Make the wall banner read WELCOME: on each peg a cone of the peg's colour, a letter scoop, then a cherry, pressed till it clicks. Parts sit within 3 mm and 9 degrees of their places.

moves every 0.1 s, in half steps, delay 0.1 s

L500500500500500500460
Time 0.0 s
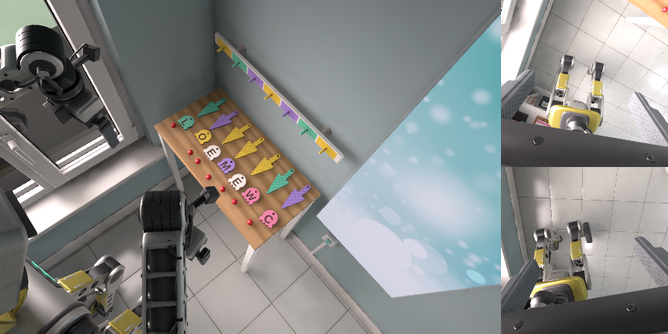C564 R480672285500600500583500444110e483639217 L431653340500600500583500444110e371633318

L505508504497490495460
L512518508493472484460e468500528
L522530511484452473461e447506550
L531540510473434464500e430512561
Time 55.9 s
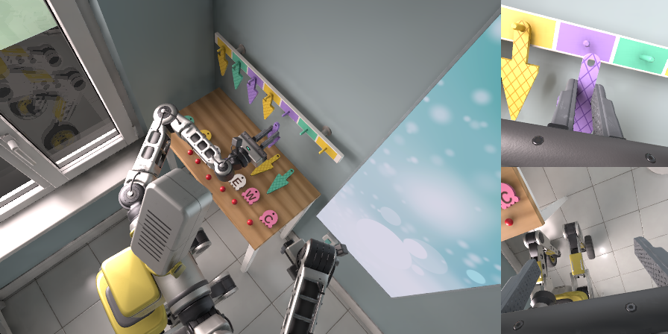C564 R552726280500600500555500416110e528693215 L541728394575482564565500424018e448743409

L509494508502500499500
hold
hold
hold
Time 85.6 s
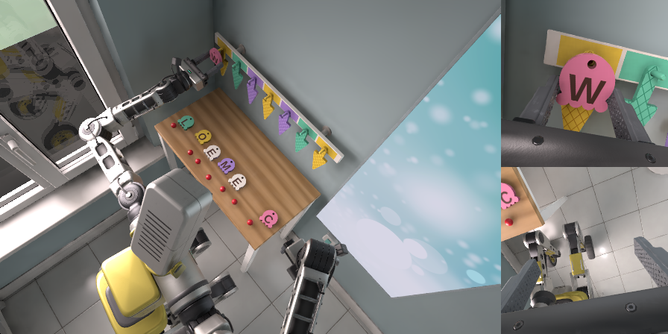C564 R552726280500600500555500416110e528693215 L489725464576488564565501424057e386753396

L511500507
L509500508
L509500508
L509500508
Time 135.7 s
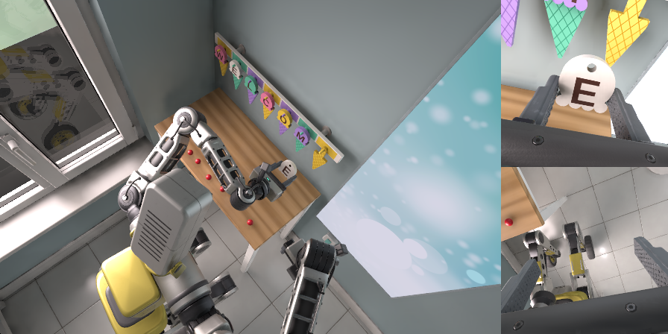C564 R552726280500600500555500416110e528693215 L555741363572532562565500424057e473716387

L565430503528502468500e523488467
L553446510518502478500e516494478
L537468515509500488500
L521486514
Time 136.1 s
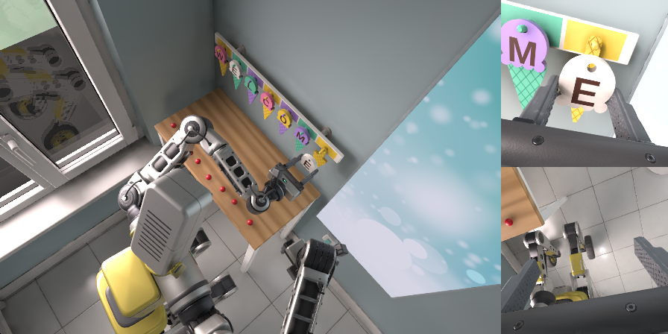C564 R552726280500600500555500416110e528693215 L569727363576502565565500424057e479713379

hold
hold
hold
hold
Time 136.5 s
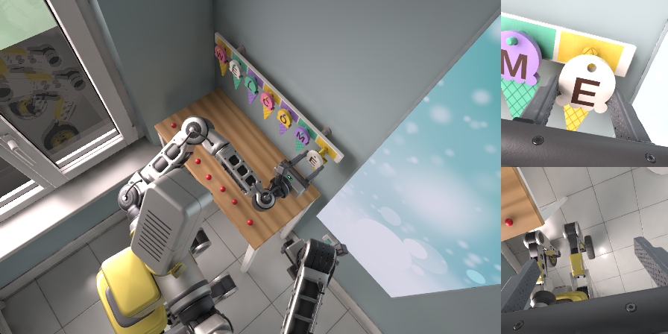C564 R552726280500600500555500416110e528693215 L571725365576500565565500424057e479714379

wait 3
L501500502
L504500505
L508500507
L509500508
L508500507
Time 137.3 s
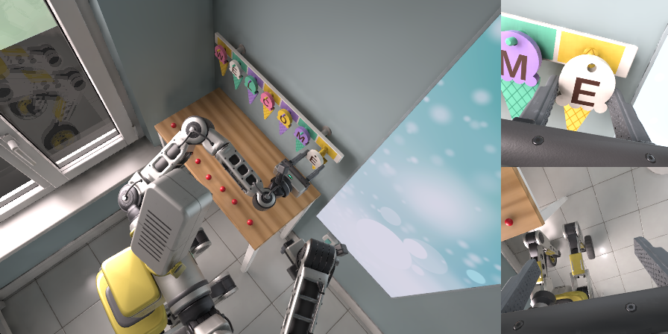C564 R552726280500600500555500416110e528693215 L572725365576500565565500424057e479714379

L508500507
L509500508
L509502508
L509502508
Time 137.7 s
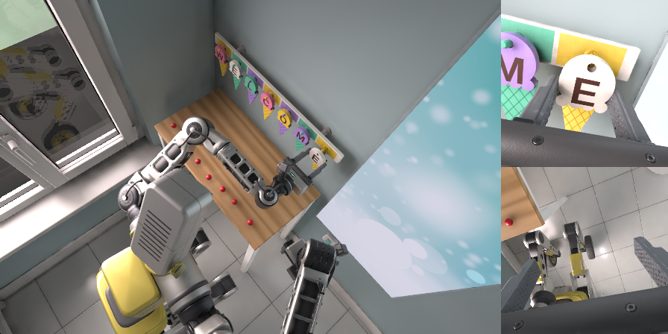C564 R552726280500600500555500416110e528693215 L574725367576500565565500424057e480715380

L509502508
L509502508
L509502508
L509502508
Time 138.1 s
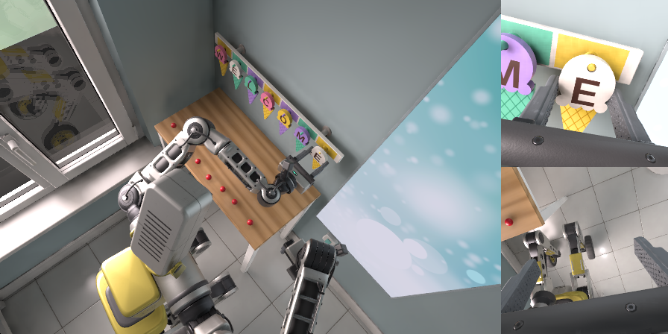C564 R552726280500600500555500416110e528693215 L576725368576500565565500424057e480716380

hold
hold
L501502502500500500510
hold
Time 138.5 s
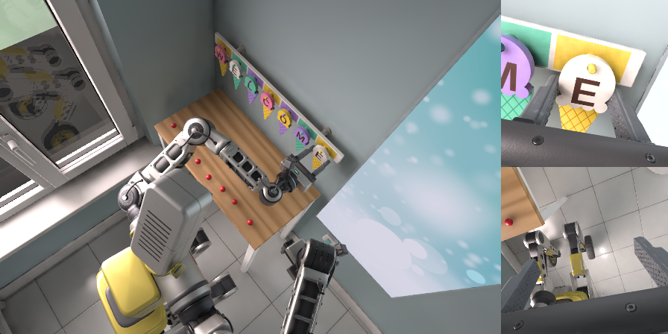C564 R552726280500600500555500416110e528693215 L577725369576500565565500424057e480716380

hold
hold
hold
L486500488500500503500e495488496
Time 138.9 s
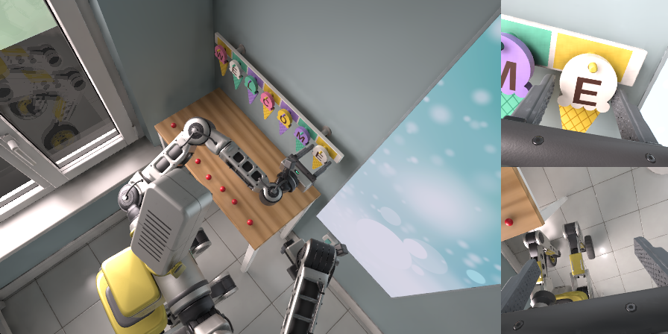C564 R552726280500600500555500416110e528693215 L577725370576500565565500424067e480716380

L465504471496500505500e490482497
L443520453487500515500e489484499
L428542440475500530500e488488501
L421556437465500540500e491492502
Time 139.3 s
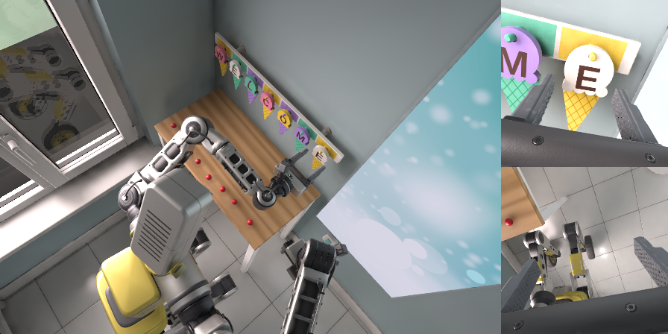C564 R552726280500600500555500416110e528693215 L570727364576507565565500424067e479713380

L423564443462500545500e498502504
L430572448461500548500e504510505
L434574450460500549500e508516507
L436574453458498547500e508518507
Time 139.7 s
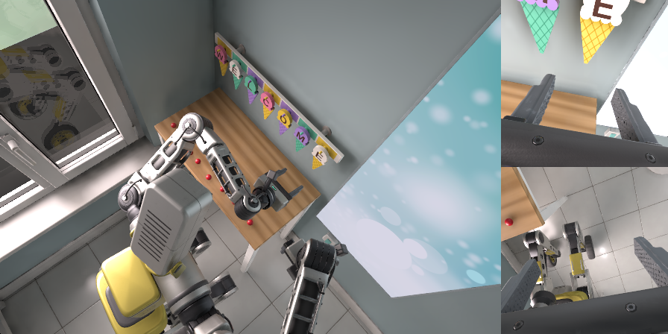C564 R552726280500600500555500416110e528693215 L554740352568546557564500423067e478713381

L437576455458498548500e501510507
L437578455460500549500e502516509
L438578457460500549500e509534515
L441582457458500548500e515550519
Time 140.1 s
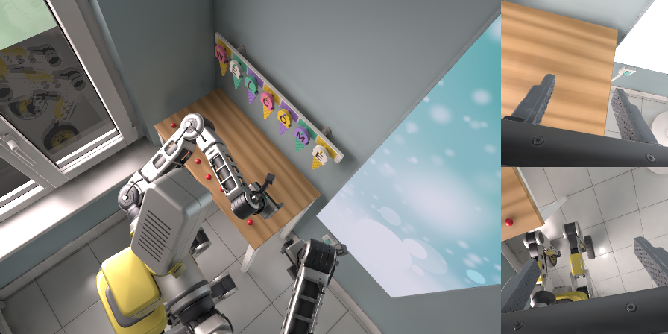C564 R552726280500600500555500416110e528693215 L540756342545580539565500424067e478716382

L442586459460500546500
L450588465465500543500
L461586472468500537500
L474572482475500527500
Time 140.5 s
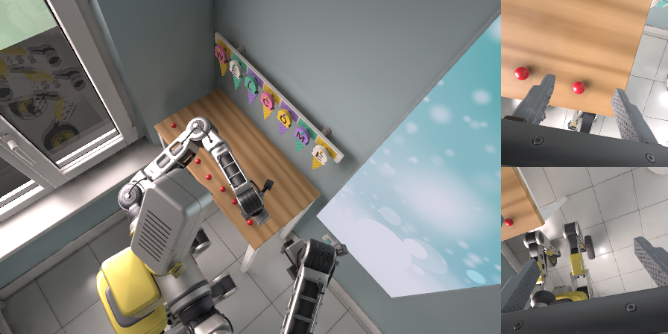C564 R552726280500600500555500416110e528693215 L528774333515598513564500424067e481729386

L487548493485500517500
L496526498493500508500
hold
hold
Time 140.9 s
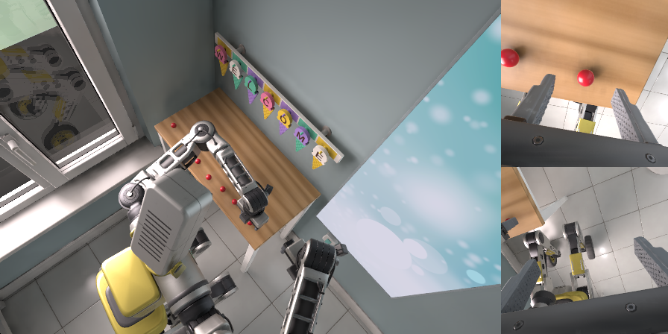C564 R552726280500600500555500416110e528693215 L525786331500600500564500424067e482738389

hold
L500500500
L502504499500500500466
L503514500
L503524500
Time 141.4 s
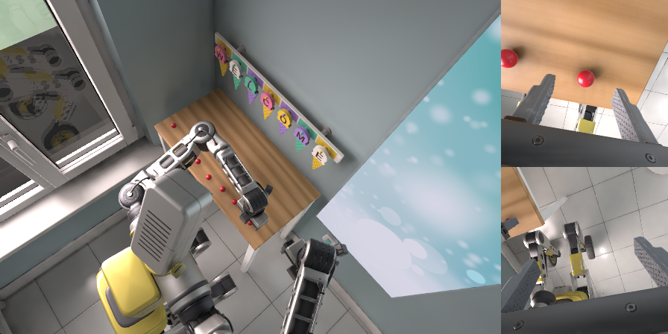C564 R552726280500600500555500416110e528693215 L525786331500600500564500424056e482738389

L501532502
L500534500
L500526500
L500516500
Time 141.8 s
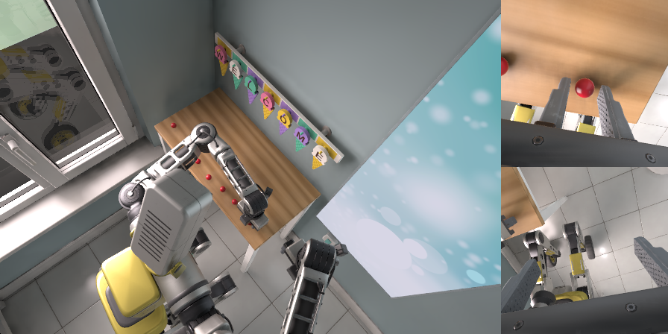C564 R552726280500600500555500416110e528693215 L525792331500600500564500424033e483742389

hold
hold
L500500500500500500467
hold
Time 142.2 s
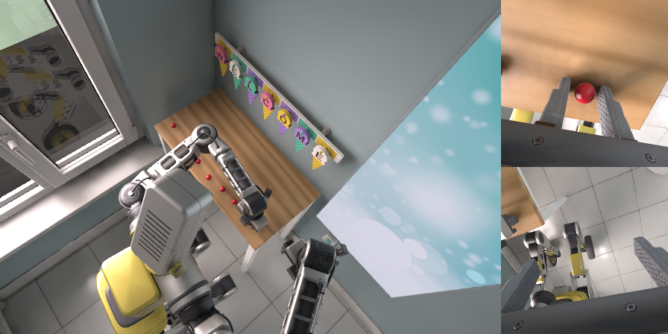C564 R552726280500600500555500416110e528693215 L525794331500600500564500424033e483743389

hold
hold
hold
L502484499502500499500
L504460502505500496500
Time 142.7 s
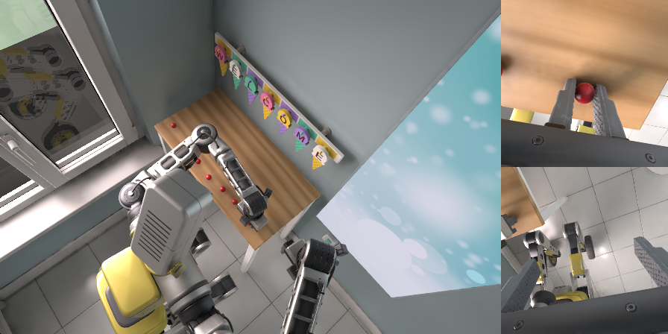C564 R552726280500600500555500416110e528693215 L525794331500600500564500424021e483743389

L512432509513500485500e495446491
L525412519524500472500
L538404526530500464500
L546408533533500461500
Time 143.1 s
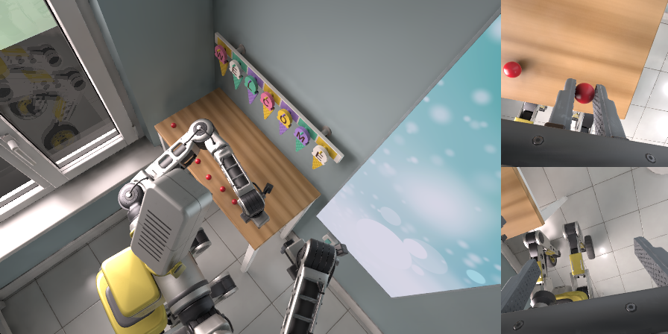C564 R552726280500600500555500416110e528693215 L529779334515598512564500423021e482733388

L550416535535498460500
L551422536535500457500
L552424538535500457500
L552426538535500457500e485456484
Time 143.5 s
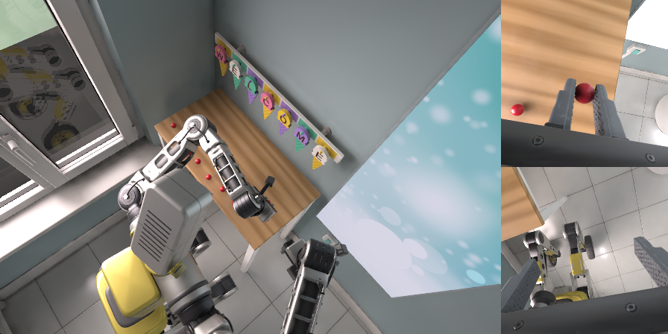C564 R552726280500600500555500416110e528693215 L540761341543583536565500424021e480720384

L552426538538500458500
L552426538538500458500
L554426537535500457500
L554424537535500457500
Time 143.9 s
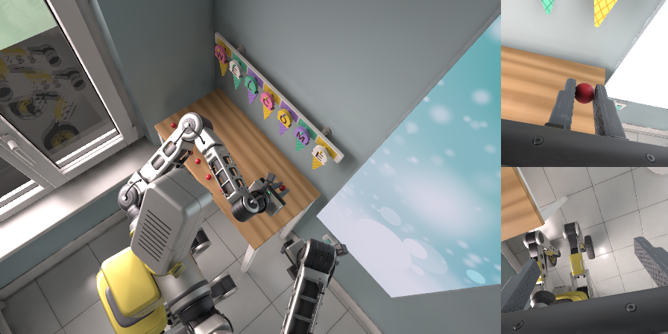C564 R552726280500600500555500416110e528693215 L551745349564554555565501424021e477712380

L553420540534500459500e491480489
L555416541534500459500e493482491
L553420540532502463500e497490492
L552428538527502469500e501494494
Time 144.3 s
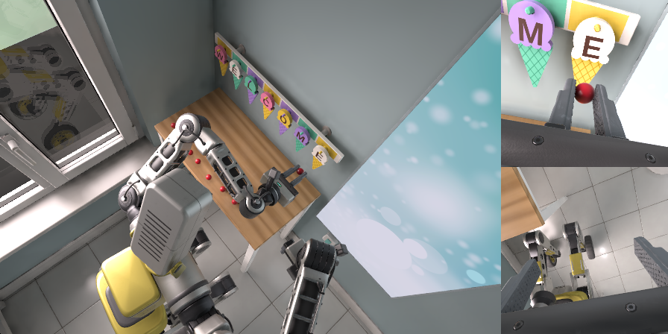C564 R552726280500600500555500416110e528693215 L563727358575517564565500424021e476708378

L542446531517500479500
L528468524508500491500
L517488515503500498500
L506496508
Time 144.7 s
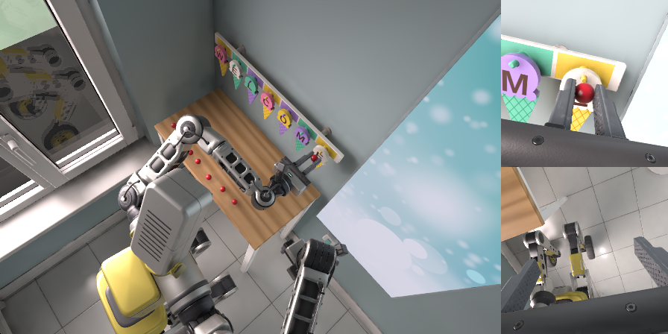C564 R552726280500600500555500416110e528693215 L571717364576500565565500424021e476708377

hold
hold
L500500500
L502500503
L508500507
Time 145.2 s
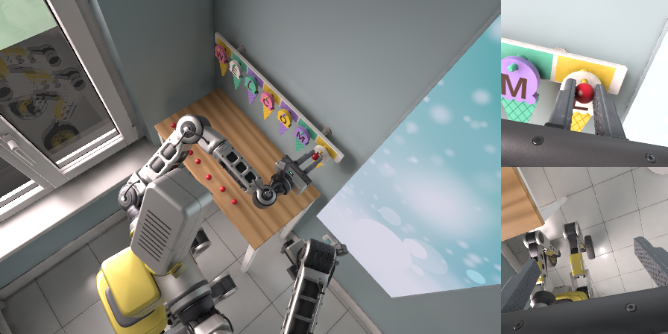C564 R552726280500600500555500416110e528693215 L571717364576500565565500424021e477708377

L509500508
L509500508
L508500507
L508500507
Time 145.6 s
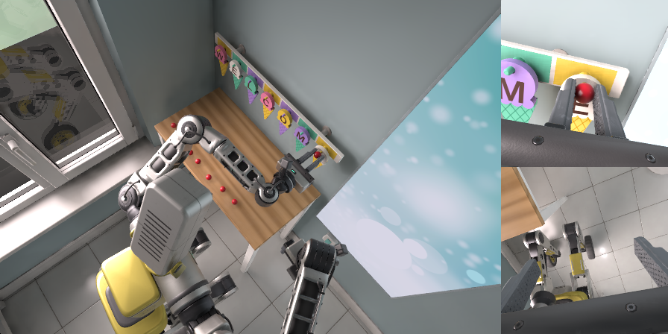C564 R552726280500600500555500416110e528693215 L573717366576500565565500424021e477709377

L508502507
hold
hold
L506502505
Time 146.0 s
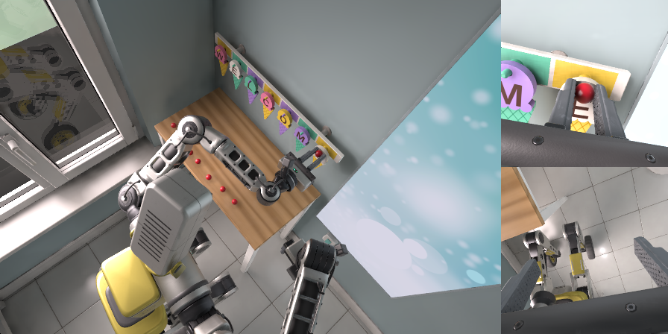C564 R552726280500600500555500416110e528693215 L574717367576500565565500424021e477709377

L513502510
L514502512
L514502512
L508502507
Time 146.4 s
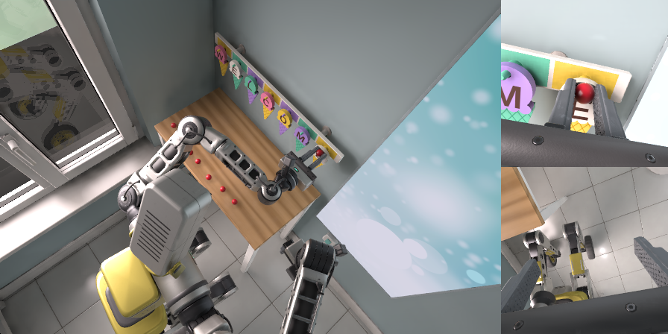C564 R552726280500600500555500416110e528693215 L575717368576500565565500424022e478710377

L500502500e496494498
L499502498
hold
hold
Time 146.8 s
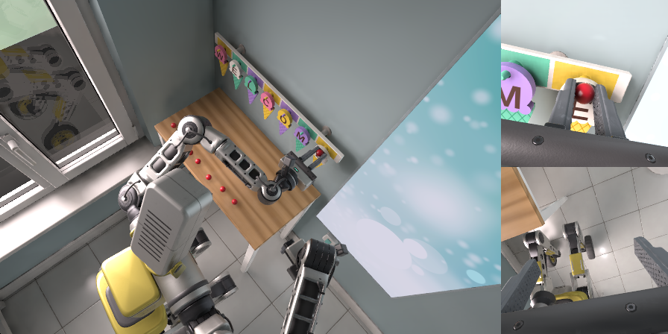C564 R552726280500600500555500416110e528693215 L575717368576500565565500424021e477709377

L499502498500500500512
hold
hold
hold
L488500491498500501500
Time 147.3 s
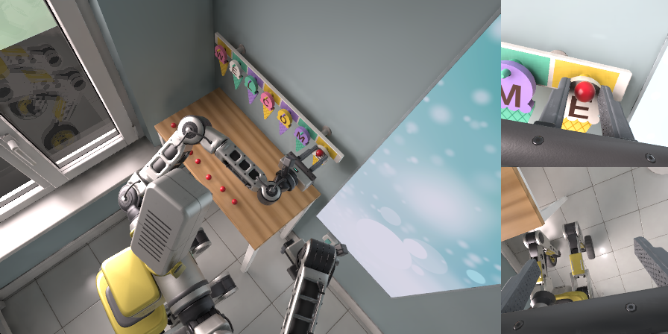C564 R552726280500600500555500416110e528693215 L575717367576500565565500424033e477709377

L468504475497500502500
L441520460490500510500e482486503
L418544450480500523500e476484508
L406562454471500535500e474492515
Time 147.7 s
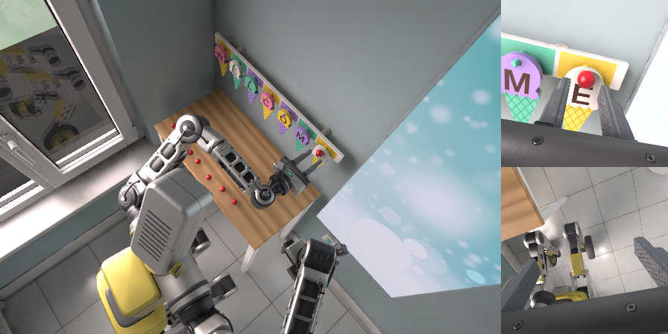C564 R552726280500600500555500416110e528693215 L568719363576505565565500424033e475708378

L404576468466500541500e474502525
L407582478463500544500e477512533
L411584483462500545500e480518536
L416586487462498545500e483526536
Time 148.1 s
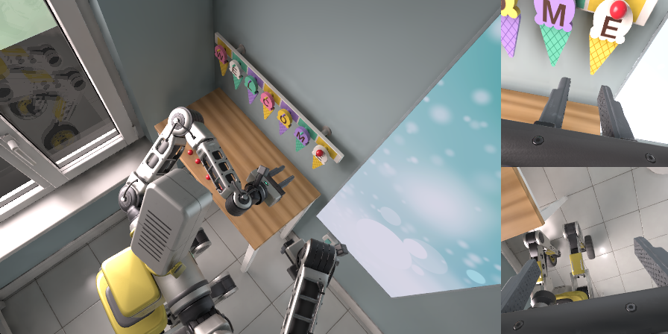C564 R552726280500600500555500416110e528693215 L548734355570540559564500423033e470708383

L419588490463498547500e482532539
L419588490461500548500e482538542
L420590491460500546500e480546543
L421594493462500545500e480552543
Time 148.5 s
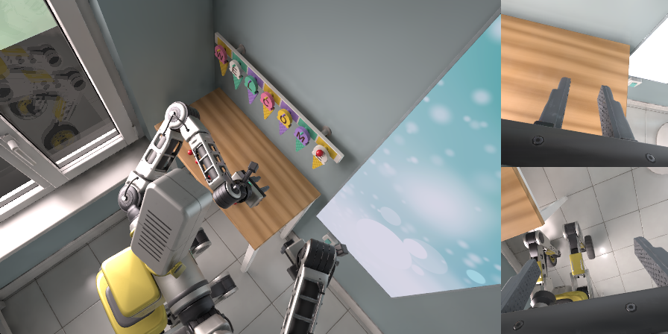C564 R552726280500600500555500416110e528693215 L530752352551574543564500424033e466714391

L424598493463500544500
L434598493466500541500
L449596494471498535500
L468580495480498526500
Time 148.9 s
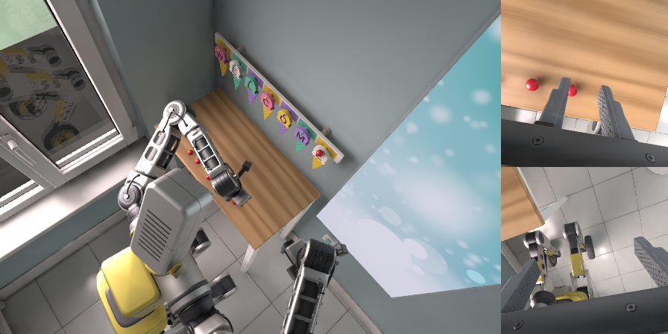C564 R552726280500600500555500416110e528693215 L514773351524595520564500423033e462726400

L485556497487500515500
L494530499493500508500
L500512500497500502500
hold
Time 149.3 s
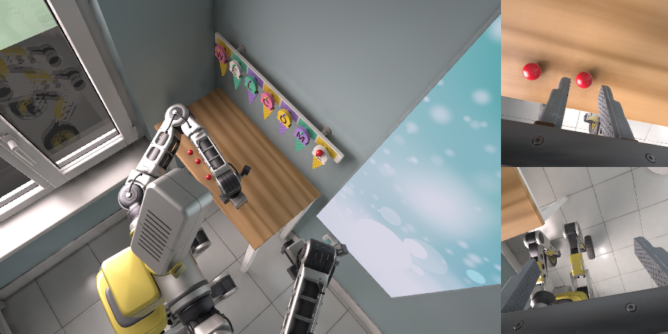C564 R552726280500600500555500416110e528693215 L510785350511599509565500424033e461735403

hold
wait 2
L501510502
L501524502
L502534503
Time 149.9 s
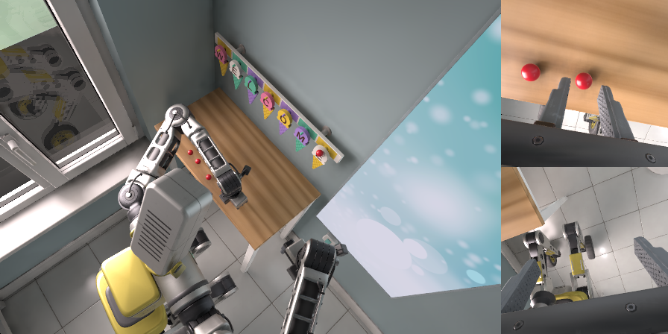C564 R552726280500600500555500416110e528693215 L510786350511599509565500424033e461735403

L502532503
L501526502
L501516502
L500508500
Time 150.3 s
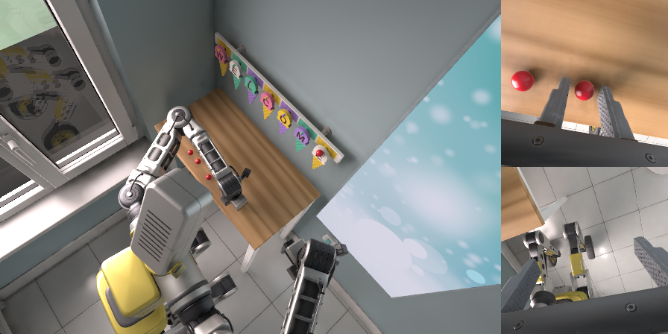C564 R552726280500600500555500416110e528693215 L511793351511599509565500424033e462739404

hold
hold
hold
L502500499500500500467
hold
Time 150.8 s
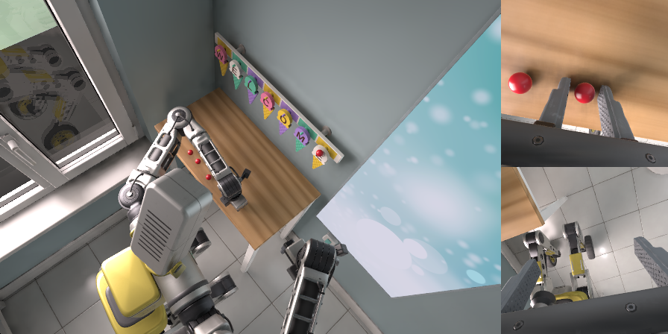C564 R552726280500600500555500416110e528693215 L510794351511599509565500424033e462739404

hold
hold
L501486502502500499500
L502462503504500495500e493474498
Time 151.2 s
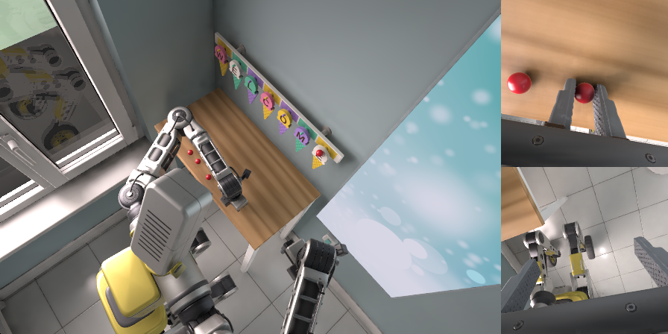C564 R552726280500600500555500416110e528693215 L511794351511599509565500424022e462739403

L512434509512500486500e494456492
L522412516523500474500e495442486
L537404522530500467500e497440482
L545408528533500461500
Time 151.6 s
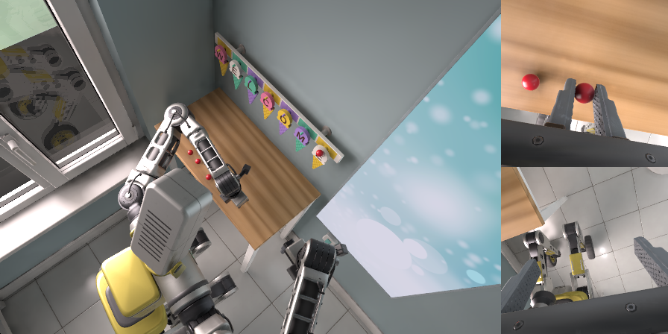C564 R552726280500600500555500416110e528693215 L513781352521596518565500424022e461731402

L550414532534500459500
L552420531535500457500
L553424532537500459500
L553424532538500458500
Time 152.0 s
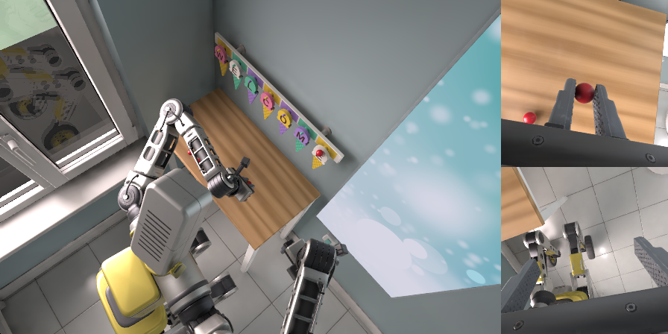C564 R552726280500600500555500416110e528693215 L524762359547579540565500424022e460721398

L554424534537500456500e497474487
L554426534535500457500e499478488
L553426532535500457500e500482490
L553424532535500457500
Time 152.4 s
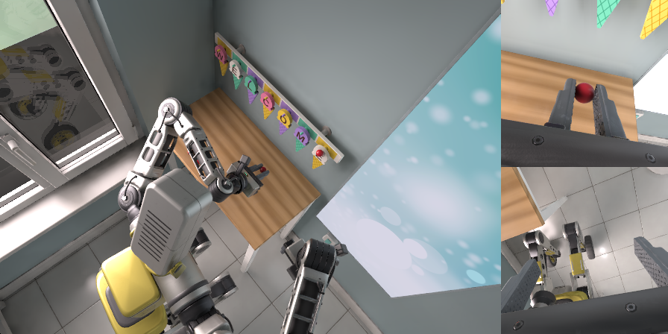C564 R552726280500600500555500416110e528693215 L535746366567547557565500424022e460716395

L554420534535500457500
L555416535534502459500
L554418534532502463500e505496494
L551426534528500468500e507494492
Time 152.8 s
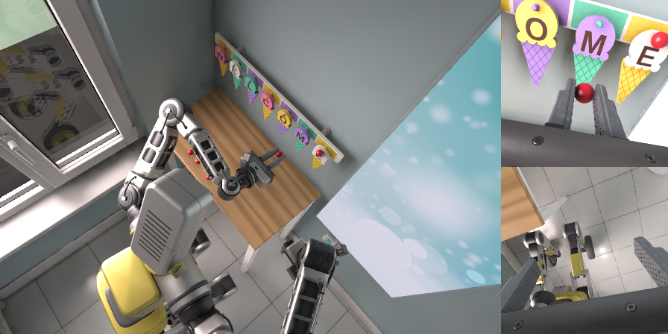C564 R552726280500600500555500416110e528693215 L547729373576509565565500424022e461715394

L543444530520500477500e506498495
L531468524
L517486515503500498500
L506494505
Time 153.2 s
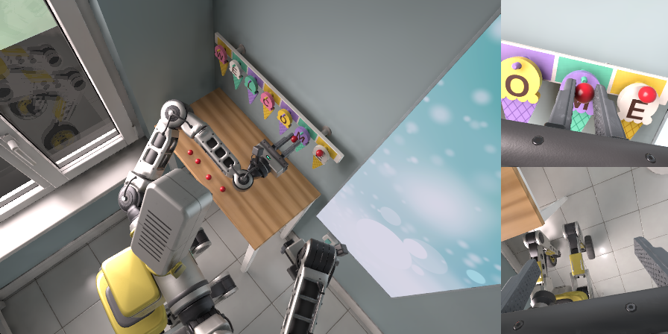C564 R552726280500600500555500416110e528693215 L556717380575487564565500424022e462714393

L501500502
hold
hold
L501500502
L504502505
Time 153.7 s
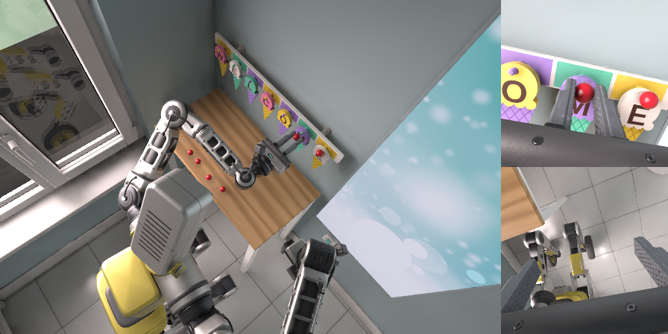C564 R552726280500600500555500416110e528693215 L557717381575486564565500424022e462714393

L508502507
L509500508
L511500507
L509500508
